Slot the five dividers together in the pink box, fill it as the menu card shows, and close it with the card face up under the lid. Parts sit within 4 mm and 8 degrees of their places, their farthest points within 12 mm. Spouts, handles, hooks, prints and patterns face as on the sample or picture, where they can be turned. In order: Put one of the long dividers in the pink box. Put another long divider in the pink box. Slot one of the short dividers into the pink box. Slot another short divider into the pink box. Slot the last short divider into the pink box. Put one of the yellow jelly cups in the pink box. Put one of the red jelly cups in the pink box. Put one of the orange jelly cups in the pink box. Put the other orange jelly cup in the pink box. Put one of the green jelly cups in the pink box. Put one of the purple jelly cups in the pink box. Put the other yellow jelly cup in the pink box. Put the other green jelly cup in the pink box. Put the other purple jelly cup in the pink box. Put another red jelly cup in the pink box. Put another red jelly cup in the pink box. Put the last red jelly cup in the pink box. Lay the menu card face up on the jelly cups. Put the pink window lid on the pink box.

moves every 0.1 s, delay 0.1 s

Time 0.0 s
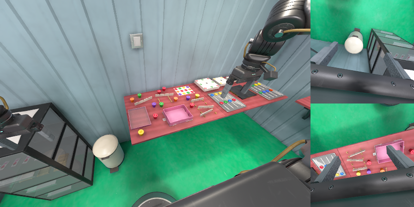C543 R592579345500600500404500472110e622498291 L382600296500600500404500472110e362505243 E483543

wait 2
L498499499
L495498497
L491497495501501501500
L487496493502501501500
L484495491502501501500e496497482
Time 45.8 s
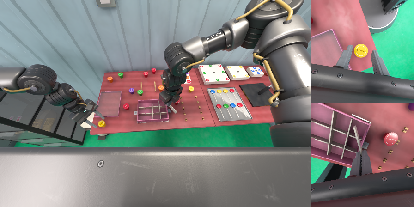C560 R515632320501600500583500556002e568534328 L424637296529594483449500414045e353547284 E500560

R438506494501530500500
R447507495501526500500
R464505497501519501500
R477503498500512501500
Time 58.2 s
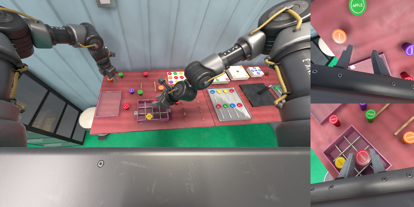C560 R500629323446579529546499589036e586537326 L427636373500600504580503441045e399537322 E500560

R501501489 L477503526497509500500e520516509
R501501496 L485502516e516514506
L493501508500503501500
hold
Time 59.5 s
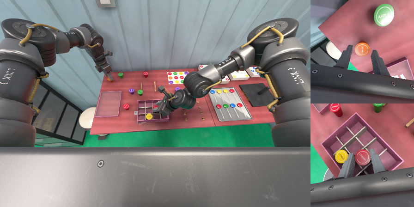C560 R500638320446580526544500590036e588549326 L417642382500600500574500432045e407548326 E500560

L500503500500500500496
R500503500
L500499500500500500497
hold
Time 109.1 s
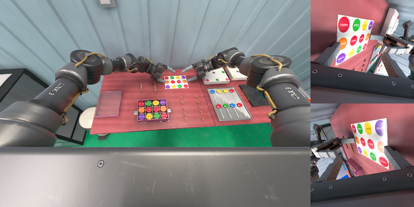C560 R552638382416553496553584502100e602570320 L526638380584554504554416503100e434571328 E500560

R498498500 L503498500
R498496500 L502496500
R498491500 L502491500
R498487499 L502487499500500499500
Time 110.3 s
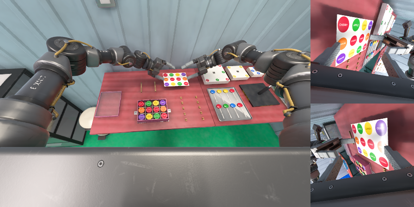C560 R548626376416553496553584502100e613563315 L522626374584554504554416503100e424560329 E500560

R478495469 L481495470
R476498467500499501500 L479498467
R473499464 L477499464
R472499462 L476499462
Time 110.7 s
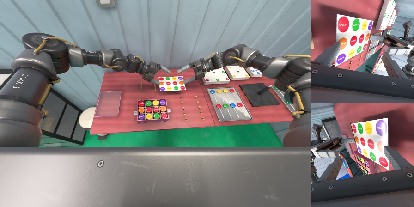C560 R539624364416554496554584503100e621565309 L514624363584554505554416503100e411556327 E500560

R472499461 L475499460e465494488
R471499460 L475499458
R471499460 L475498459
R471499460 L474498460
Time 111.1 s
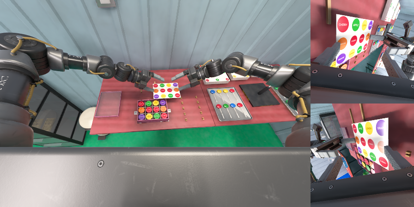C560 R529624349416554496554584503100e626569304 L503624347584554505554416503100e397554322 E500560

R472499461 L475499461
R473499462 L476499462
R475500465 L478499465e472502482
R476500468 L480499468500499499500e475500483
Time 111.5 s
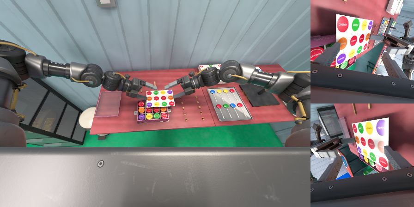C560 R519624334416554496554584503100e628573301 L493624333584554505554416503100e384554315 E500560

R478500472 L482499471
R481499475 L485498474e478508482
R484499480 L488499478e479512482
R487500483 L490499483
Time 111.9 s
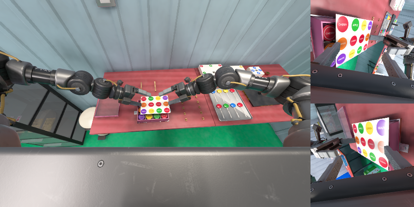C560 R511624323416554496554584503100e627576301 L486624322584555505554416504100e375554309 E500560

R491500488 L494499488
R494500493 L497499493
R496499497
L501499499
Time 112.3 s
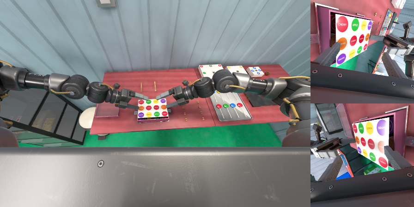C560 R508624319416554496554584503100e626577301 L483624318584554505554416504100e370556304 E500560

hold
hold
R499503500502499501500 L502502499502500498500
R499506499503499501500 L502504498503499499500
R499508499 L502506498503499499500
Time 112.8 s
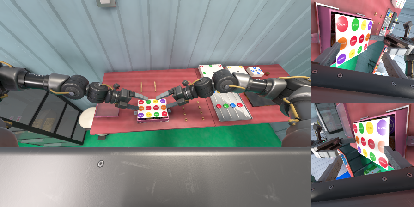C560 R508624319416554495554584504100e625578302 L483624317584554505554416503100e369557304 E500560

R499507499 L502506499
R499506500 L502506499
R499504501 L502504500
R499503501 L500502500
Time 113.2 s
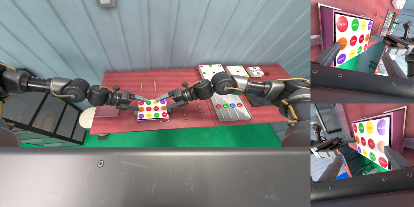C560 R508627318416554496554584505100e625579301 L483627317584554507554416501100e370559304 E500560

R501501500 L499500500
R503500500 L497499499
R505499500 L496498499
R505497501 L495496499
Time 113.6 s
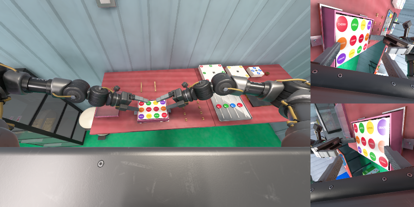C560 R509627319415553496553585506100e626580300 L482627317584554507554416501100e369560303 E500560

R504494501 L495493500
R500492501 L492494500499500503500
R496493500499500500500 L485498499499500507500
R494495500498500500500 L472501499499500515500
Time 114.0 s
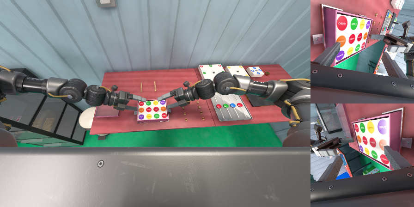C560 R510625319415553496553585505100e627578300 L480626317584554507554416502100e367558301 E500560

R494496501e498500503 L458504498498500523505e494467495
R496497501499500500500e497499503 L444507498497501531500
R498499500 L433511498497501536500e504461501
L426515498497500539500e510466506
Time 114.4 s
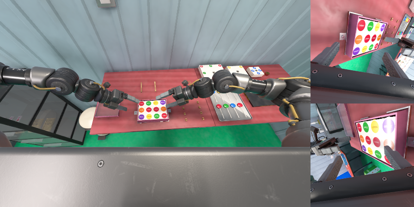C560 R508624319415553495553585504100e626578301 L466627316566575506575434503105e365546300 E500560

L426518498496500539500e517475513
L434518498496500535500e519487517
L443518499497500531500e520496519
L459515499498500523500
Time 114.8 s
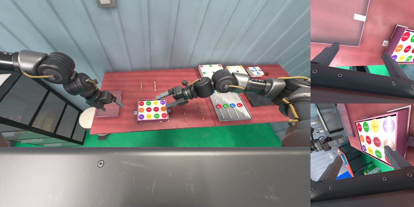C560 R508624319415553495553585504100e625578302 L438633316523597502597477505105e369536303 E500560

L474510499499501515500
L487505499e507503506
Le502503502
L499500500500500501500
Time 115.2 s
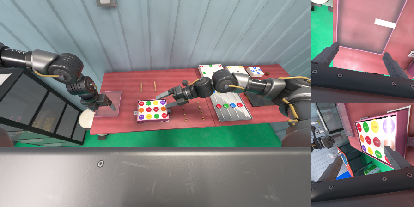C560 R508624319415553495553585503100e625578301 L426638315500600500600500505105e374537307 E500560

hold
hold
hold
L501506500
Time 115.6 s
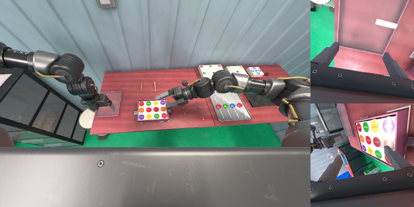C560 R508624319415553495553585503100e625578301 L425638315500600500600500505105e374538307 E500560

L501513500
L501519500
L500518500
L500514500
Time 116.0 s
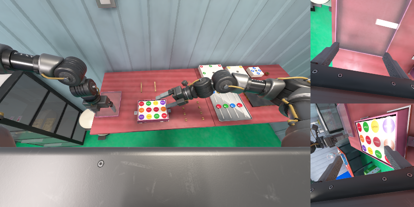C560 R508624319415553495553585504100e625578302 L426642315500600500600500504105e375541309 E500560

L500510499
L500507500
L500505500
L501502500500497500500
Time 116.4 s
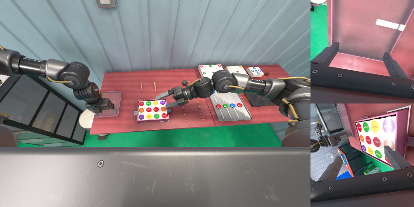C560 R508624319415553495553585504100e625578302 L426647315500600500600500504105e375545309 E500560

L503502500500494500500
L506502501500489500500
L510502502500485500500
L512502503500480500500
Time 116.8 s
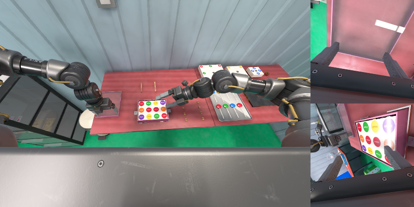C560 R508624319415553495553585504100e625578302 L427647315500600500599500511105e376545310 E500560

L514502504500476500500
L515502506500473500500
L516502508500472500500
L515502509500472500500e517499511
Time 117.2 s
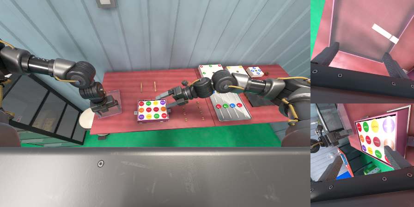C560 R508624319415553495553585504100e625578302 L432647317500600500592500540105e380546313 E500560

L513502509500474500500e514499509
L511502509500477500500
L508502509500481500500
L505502507500486500500
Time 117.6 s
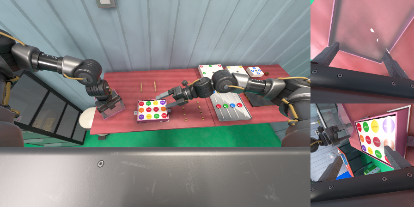C560 R508624319415553495553585504100e625578302 L437647320500600500572500569105e386546317 E500560

L503502504500490500500
L502501502
L501499501
L500494501
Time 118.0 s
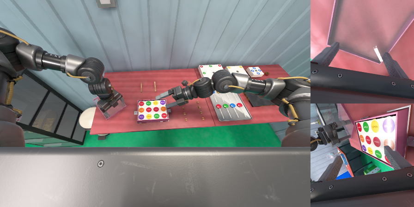C560 R508624319415553495553585504100e625578302 L439647322500600500562500579105e387546317 E500560

R499500500500501500500 L500487500
R494498499500503500500 L500485500
R485497499501505500500 L500485500
R471495500502510501500 L498484502
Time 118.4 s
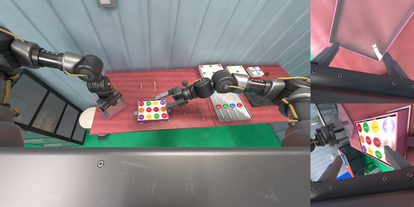C560 R507624319415553496553585503100e625579302 L439643322500600500561500579105e387543317 E500560

R457493500502515501500 L494480505500500500460
R443492499503521503500 L485479512500501500460
R435492499504524505500e440537519 L476482519500501501460
R430494498505525507500e430552510 L464489529501502501460e480489484
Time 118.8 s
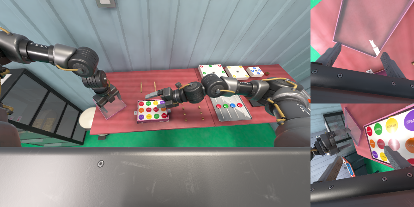C560 R492622319415551513551586495100e614585307 L437636324500600500562500579088e384538315 E500560

R431495499505524509500e426567491 L457495535501502501500e480493484
R437498498505521511500e429580466 L456501536501502501500
R445500499504519511500e432581447 L460504533501502502500
R450503499504517511500e429572438 L463507531502502502500
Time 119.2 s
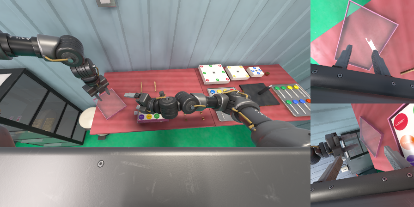C560 R465619319418540542538592487100e586608306 L422633337499600501564500577048e377535309 E500560

R453505499504516512500e427554439 L465509529502502502500
R458506499505514511500 L468510526
R469505500505511508500 L476508520501501501500
R482502501504507505500 L486506512
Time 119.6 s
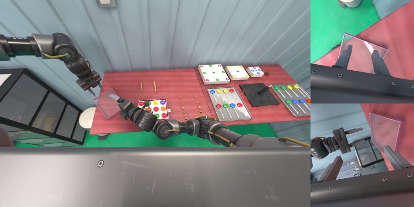C560 R446621318424526559521597484100e560630285 L408636348497600503566500575048e374537307 E500560

R493501501502504503500 L495502505
hold
hold
hold
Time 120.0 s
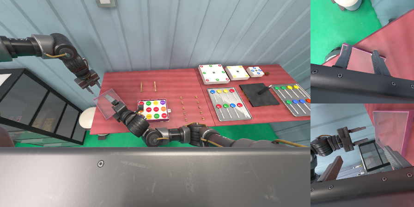C560 R441621318427521565515598486100e552633279 L404638352496600503566500575048e374538307 E500560

hold
Re501496508
Re501491516
Re501488522
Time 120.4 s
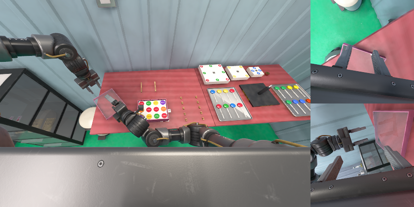C560 R441621318427520565515598486100e552632280 L404638352496600503566500575048e374538307 E500560

R498500499500503500500e492492511 L503500503500503500500
R496500498500508500500 L507500508500508500500
R495504496500510499500 L509504510500511500500
R496512497500508499500 L507512507500509500500
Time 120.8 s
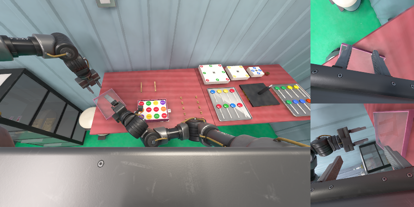C560 R441621318430520568514598486100e548629283 L405638353496600503569500572048e375538308 E500560

R497519500500505500500 L505519503500505500500
R498522502 L503522501
R499522502500501500500 L502521499
R499518501 L502518498
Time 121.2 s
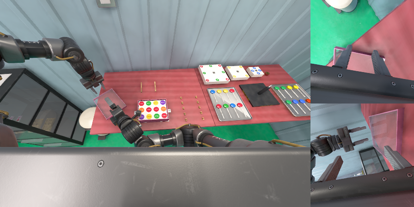C560 R439628318436520574513598484100e543632277 L407644355497600503575500566048e378542311 E500560

R498513501 L502512497
R497507503 L503507496
R497504504 L504503496
R497501503 L504501497
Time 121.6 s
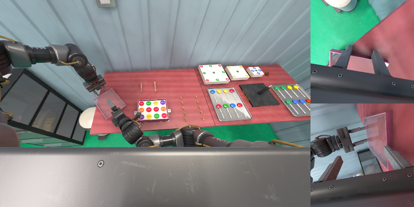C560 R439633319436521574514598485100e544633276 L408649354497600504575500566048e379546312 E500560

R498500503 L504500496
hold
R498498503 L503499497
R498496503 L503497497
